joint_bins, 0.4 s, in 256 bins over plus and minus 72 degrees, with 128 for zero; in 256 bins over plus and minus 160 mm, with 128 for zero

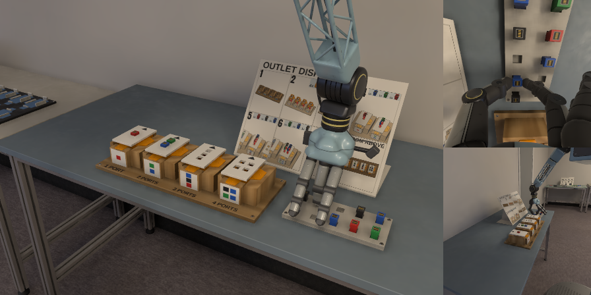R joints 54 87 30 73 121 -38 -12, 641 -430 39, -5 -1 -100, -97 -23 5, 17, tips 0 -21 176, 30 125 157, 0 20 178, -30 124 157. Torso joints 852. Camera -120 -791 577, 66 60 -46, 68 -74 1

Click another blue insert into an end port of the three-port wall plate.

128 128 128 128 128 128 128 0 128 133 126 128 120 134 128 119 124 128 119 135 128
